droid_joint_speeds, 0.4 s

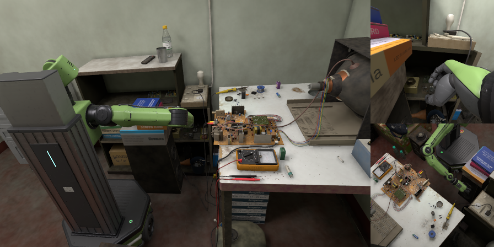R joints -36 88 95 6 117, 473 -447 536, 29 44 -85, 94 -28 18, 32, tips 15 23 124, 24 70 125, 6 71 125, -10 40 66. Torso joints 330. Camera -803 -710 1380, 83 16 -53, 12 -99 -10

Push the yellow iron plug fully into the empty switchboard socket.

[0.10, -0.49, -0.09, -0.30, 0.09, 0.67, 0.000, 0.000, 0.000, 0.000, 0.000, 0.000, 0.000, 0.000, 0.000, 0.000, 0.000, 0.000, 0.000]
